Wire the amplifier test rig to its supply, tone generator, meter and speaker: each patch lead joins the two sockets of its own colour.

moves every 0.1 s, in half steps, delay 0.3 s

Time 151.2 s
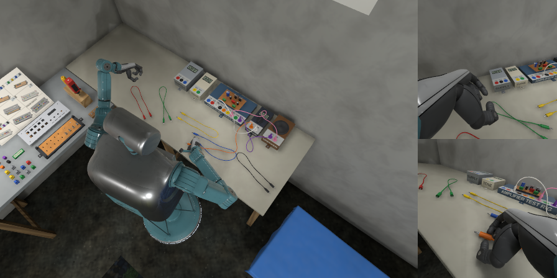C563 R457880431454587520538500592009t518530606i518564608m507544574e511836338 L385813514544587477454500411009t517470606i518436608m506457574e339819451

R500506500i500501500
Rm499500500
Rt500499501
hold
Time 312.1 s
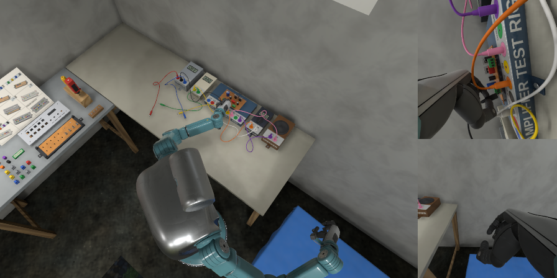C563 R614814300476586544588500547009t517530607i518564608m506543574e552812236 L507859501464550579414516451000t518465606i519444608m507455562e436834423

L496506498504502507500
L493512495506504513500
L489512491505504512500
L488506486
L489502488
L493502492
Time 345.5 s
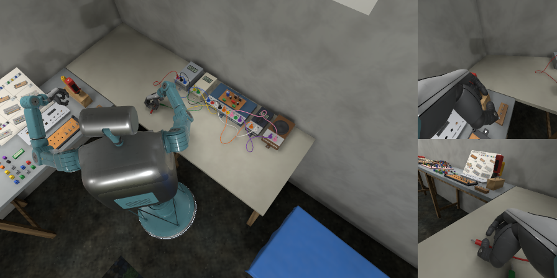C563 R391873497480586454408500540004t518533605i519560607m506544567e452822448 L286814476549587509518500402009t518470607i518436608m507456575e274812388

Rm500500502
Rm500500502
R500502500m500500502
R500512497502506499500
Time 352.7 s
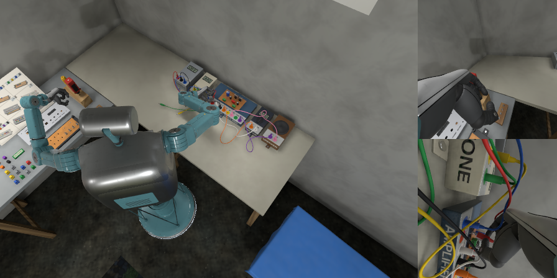C563 R497859508585548480531484594001t518535606i519556608m506545562e492809444 L286814476549587509518500402009t518470607i518436608m507456575e274812388

R491502487
R495502494
hold
hold
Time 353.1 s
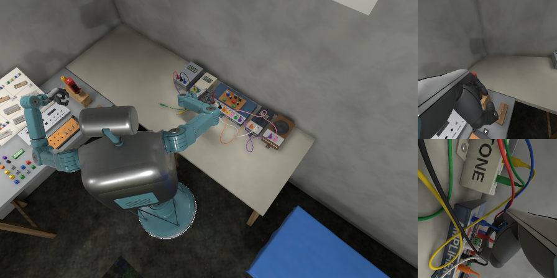C563 R496861505588543479527490596001t518535606i519556608m506545562e492810444 L286814476549587509518500402009t518470607i518436608m507456575e274812388

hold
R499504498
R499508498
R500512500
R500514500
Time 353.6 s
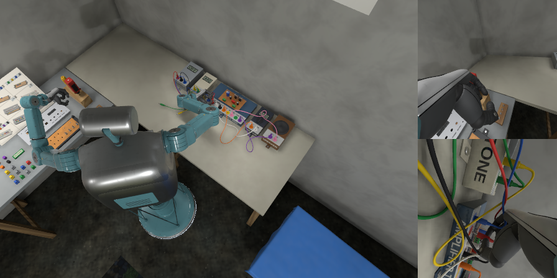C563 R496861505588543479527490596001t518535606i519556608m506545562e492811443 L286814476549587509518500402009t518470607i518436608m507456575e274812388

R500510500
Rt501508496m500500501
Rt501510495i502490495
Rt501512494i502489494
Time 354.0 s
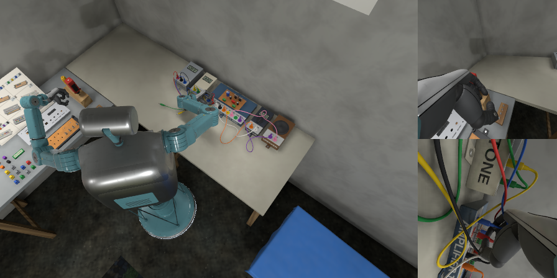C563 R496863505588543479528490596000t518535606i519556608m506545562e491812443 L286814476549587509518500402009t518470607i518436608m507456575e274812388

Rt501515492i503485491
R498506501t503523485i505479484m500500501
R498508504t504527480i506475479
R498510504
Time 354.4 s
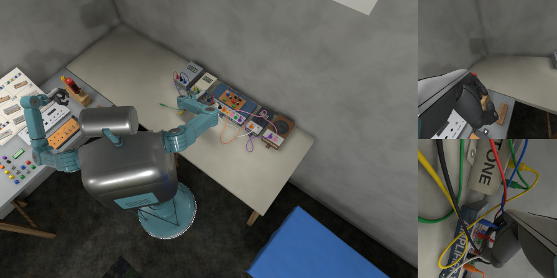C563 R495864505588543479528490596000t518535606i519556608m506545563e491812443 L286814476549587509518500402009t518470607i518436608m507456575e274812388

R497510503t504528479
R497514500i506475479m500500499
R496518498i507474478
R496522498
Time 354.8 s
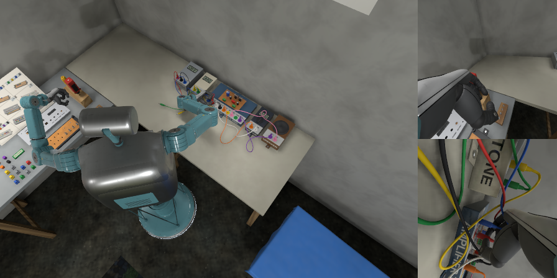C563 R495864505588543479528490596000t517535606i519555608m506545563e490812444 L286814476549587509518500402009t518470607i518436608m507456575e274812388

R499520498
R499518498497498500500
hold
hold
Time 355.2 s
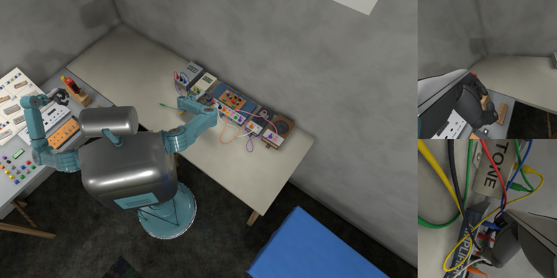C563 R495866505588543479528489595000t516536606i518556609m506545563e489813444 L286814476549587509518500402009t518470607i518436608m507456575e274812388

hold
R499510498
R499504498
R499500498
R499496498
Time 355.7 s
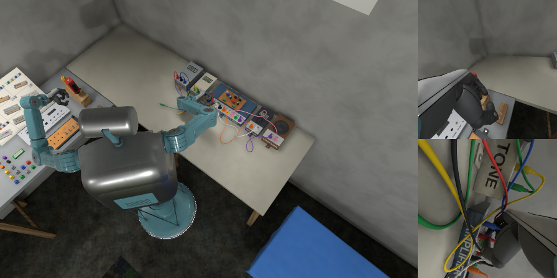C563 R495866505588543480527489596000t515537606i518556609m506545563e489814444 L285814476549587509518500402009t518470607i518436608m507456575e274812388

hold
R499498498
R499500498
hold
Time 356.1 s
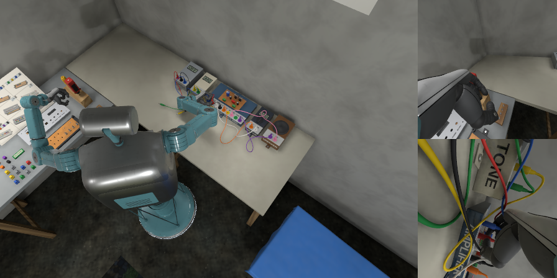C563 R495866505588543480527490596000t516536606i518556609m506545563e490813443 L286814477549587509518500402009t518470607i518436608m507456575e274812388

hold
Rt505526482i506475480m500500501
Rt503514492i503487490m500499505
Rt502500499i500502497m500501507
Rt501493500i499508499m500499509
Rt501492500i499508499
Rt501493501i499507500m500499504
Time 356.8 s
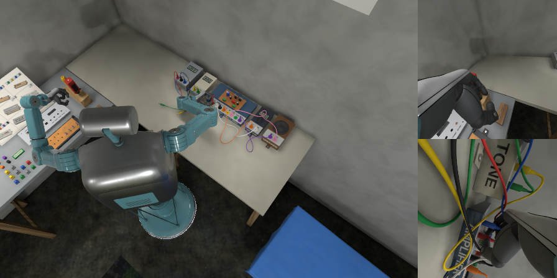C563 R495866505588543480527490596000t516537607i519556609m506545564e489813443 L286814476549587509518500402009t518470607i518436608m507456575e274812388

Rt501498500i500502500
Rm500500501
R500492500t500501500i500499501
R500476500
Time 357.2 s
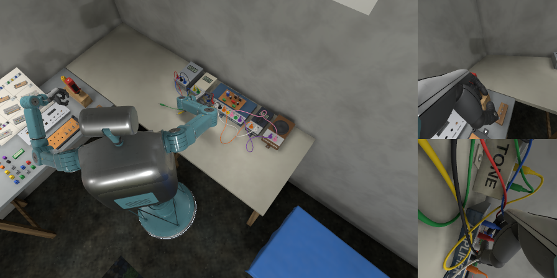C563 R495866505588543480527490596010t518529606i518565607m506544573e489813443 L286814476549587509518500402009t518470607i518436608m507456575e274812388

R496464501i500499500
R487460503
R478466506
R470478508e485490516
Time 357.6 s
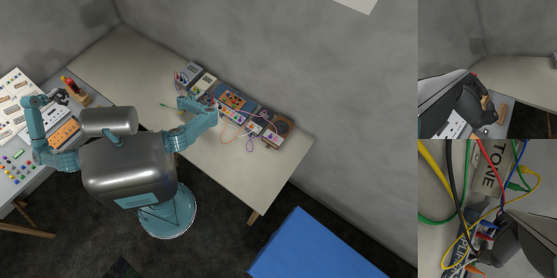C563 R495864505588543480527490596010t518530606i518565608m506544574e490812443 L286814476549587509518500402009t518470607i518436608m507456575e274812388

R465488509
R464492510
R473496505
R484498503
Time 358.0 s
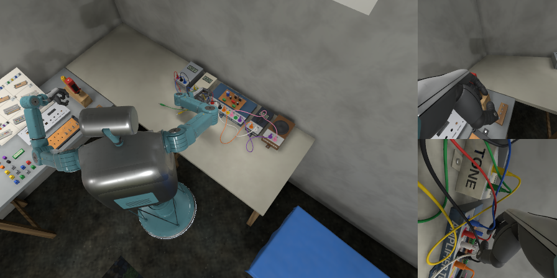C563 R490857506588543480527490596009t518530607i518564608m506544574e489810446 L286814476549587509518500402009t518470607i518436608m507456575e274812388

hold
hold
hold
R500470500
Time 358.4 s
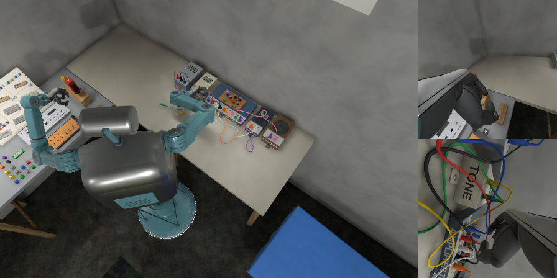C563 R485856507588543479527490596009t518530607i518564608m506544574e486810448 L286814476549587509518500402009t518470607i518436608m507456575e274812388

R500440500
R500434500
R494448502500500500500e511444522
R497454503e506408537
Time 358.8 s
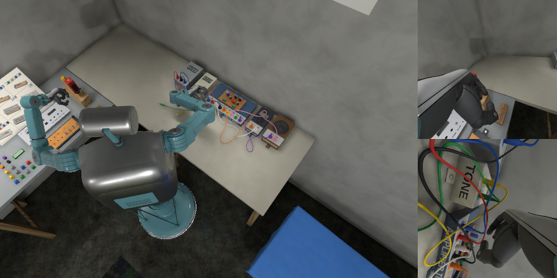C563 R485852507588543480527490596009t518530607i518564608m506544574e486809448 L286814476549587509518500402009t518470607i518436608m507456575e274812388

R503456500e505408533
R506474498e503448516
Re500484506
R500500500500502500500
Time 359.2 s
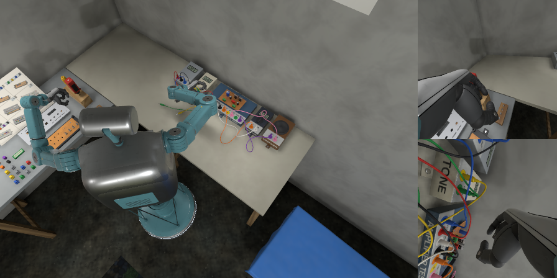C563 R484841508588543480526490596009t518530607i518564608m506544574e489797452 L286814476549587509518500402009t518470607i518436608m507456575e274812388

hold
hold
hold
B500500496
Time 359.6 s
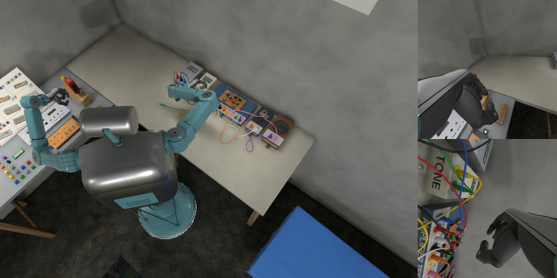C563 R485838507588543479527490596009t518530607i518564608m506544574e490791454 L286814476549587509518500402009t518470607i518436608m507456575e274812388

B500499489
B500498482
B500498475
B500498468
B500498461
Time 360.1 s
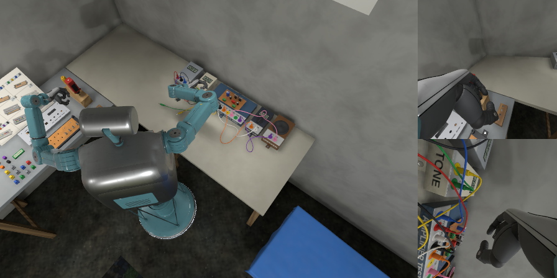C563 R488838505588543478529490595009t518530607i518564608m506544574e492791451 L288814479549587508516500401009t518470607i518436608m507456575e275812392

B500497455
B499496449
B499496444
R502500499 B500496438
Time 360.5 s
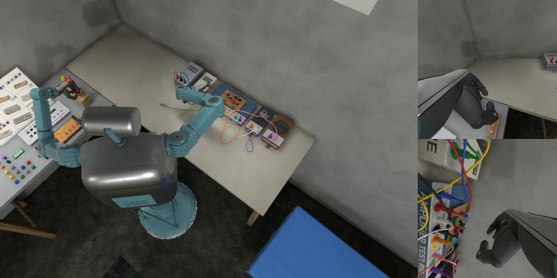C563 R500838497585543470537490592009t518530607i518564608m506544574e500791444 L299814488549587504507500400009t518470607i518436608m507456575e278812402

B500495433
B499495429
B499495426
B500495423
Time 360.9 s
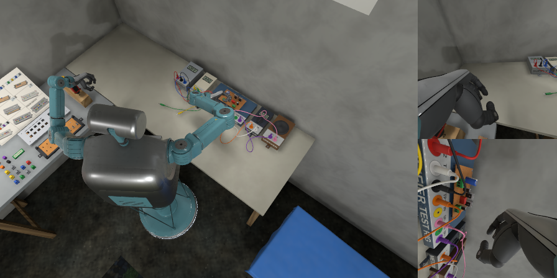C563 R523838478579543456552490585009t518530607i518564608m506544574e513791426 L323814503549587495490500400009t518470607i518436608m507456575e288812421

B500494420
B499494418
B499494417
B499494416
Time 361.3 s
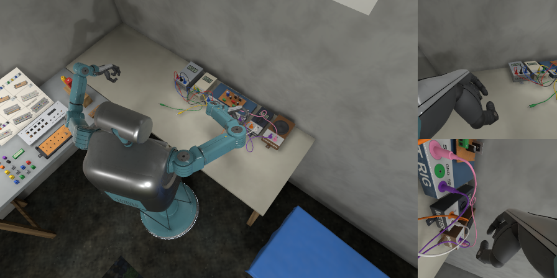C563 R549838443566543438572490569009t518530607i518564608m506544574e528791390 L362814517547587483466500406009t518470607i518436608m507456575e311812450

B499494416
B499494417
B500494418
B500495419
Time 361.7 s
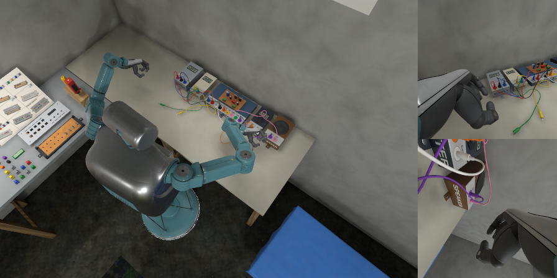C563 R567838402548543423587490548009t518530607i518564608m506544574e532791357 L404814521541587472443500418009t518470607i518436608m507456575e337812469

B499495422
B499495425
B500495428
B500495432
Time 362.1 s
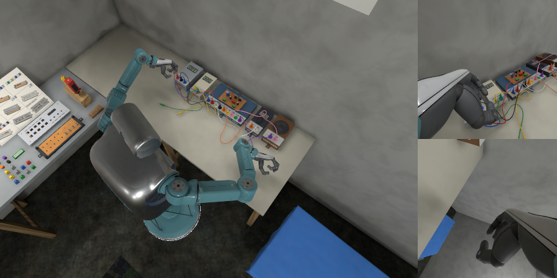C563 R573839364530543415595490528009t518530607i518564608m506544574e530791332 L440814516533587464426500432009t518470607i518436608m507456575e359812479

B499495437
B499496442
B500496448
B500497454
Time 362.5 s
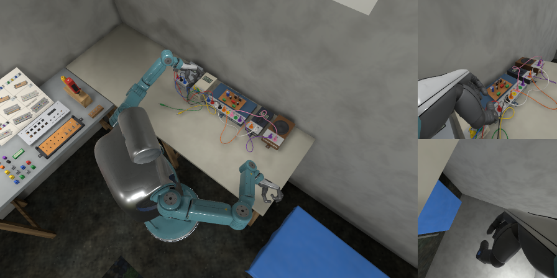C563 R570839326510543410599490507009t518530607i518564608m506544574e522791304 L474814503525587457413500450009t518470607i518436608m507456575e387812484

B500497460
B500498466
B500498473
B500499480
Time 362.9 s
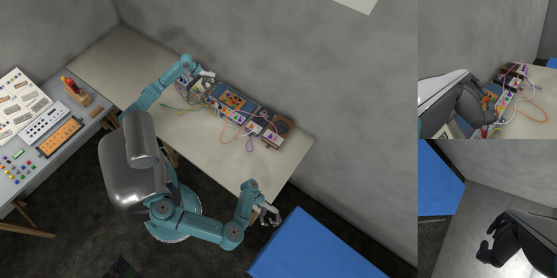C563 R562839296494543410599490489009t518530607i518564608m506544574e509791281 L499814488517587453406500466009t518470607i518436608m507456575e412812484

B500499487
B500499494
hold
hold
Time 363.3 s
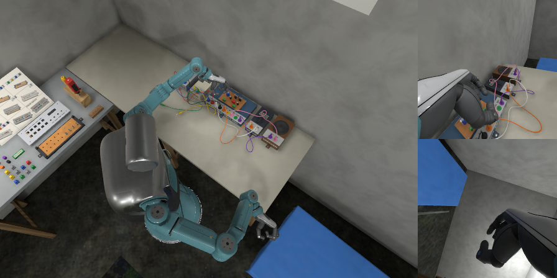C563 R557839284488543410598490482009t518530607i518564608m506544574e504791274 L508814480513587452404500473009t518470607i518436608m507456575e420812483

hold
hold
hold
R499484511511490498500
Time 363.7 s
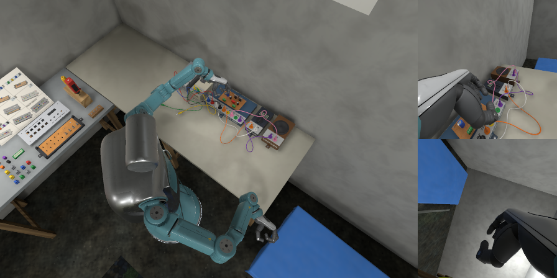C563 R557839283487543410598490481009t518530607i518564608m506544574e504791274 L509814479513587452404500474009t518470607i518436608m507456575e420812483

R498468525526480496500
R497456530539474496500
R497456530546470497500
R497458527550470499500
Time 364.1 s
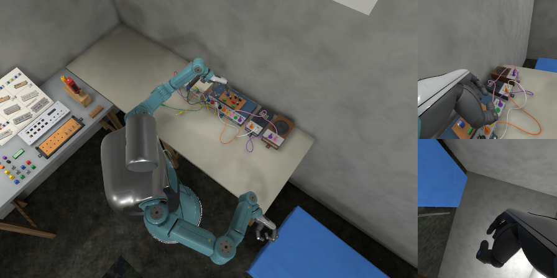C563 R557837285492548412598490485009t518530607i518564608m506544574e504790273 L509814479513587452404500474009t518470607i518436608m507456575e420812483

R497462524551470501500
R500464521552472502500
R500464518554474504500
R500466518555476508500
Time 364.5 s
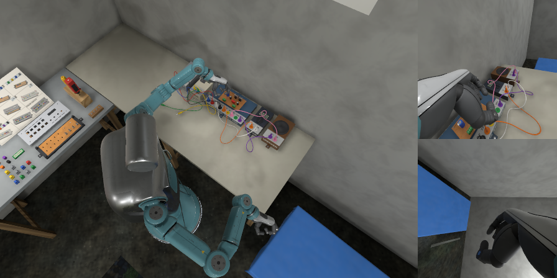C563 R557829292509574433599490503009t518530607i518564608m506544574e498784260 L509814479513587452404500474009t518470607i518436608m507456575e420812483

R500468518555478511500
R503470519556480515500
R503470519555482518500
R506468519555486518500
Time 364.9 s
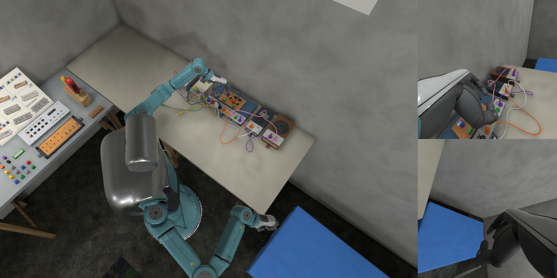C563 R557822297515594468598490518009t518530607i518564608m506544574e487779247 L509814479513587452404500474009t518470607i518436608m507456575e420812483

R506468522555488521500
R505470524554490522500
R505474527552492523500e504494502
R505496524547496523500
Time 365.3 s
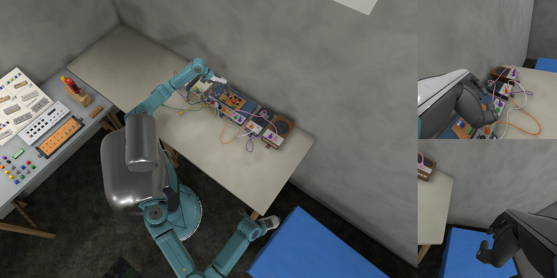C563 R557815304503599514596494527009t518530607i518564608m506544574e479776241 L509814479513587452404500474009t518470607i518436608m507456575e420812483

R505514517537498518500
R501518510520500511500
R498508504507500505500
R498502501
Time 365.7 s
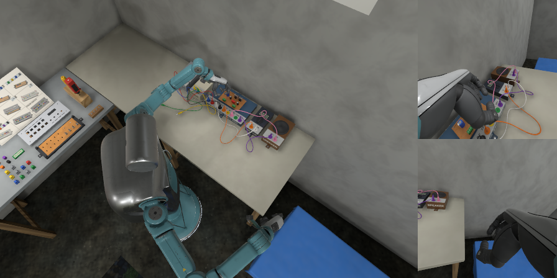C563 R558812309489590542596498529009t518530607i518564608m506544574e480776242 L509814479513587452404500474009t518470607i518436608m507456575e420812483

hold
hold
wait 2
R498502501
hold
